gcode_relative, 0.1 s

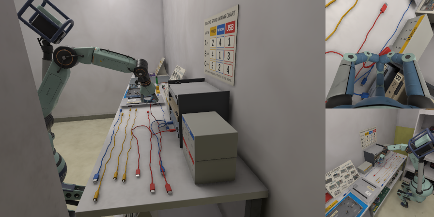R 568 166 130, 19 49 -85, 96 9 26, 1, tips 0 -9 133, 6 4 130, -8 6 133. Base. Camera 536 -974 448, 8 95 -31, 99 -10 -6

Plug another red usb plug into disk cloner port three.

G91 G1 X-0.6 Y-23.2 Z1.6 A0.2 B-0.1 C-3.6 S0.0
M100 (thumb) 0.0 1.1 -0.8
M100 (index) -1.1 -1.1 -0.8
M100 (middle) 1.0 0.0 -0.8
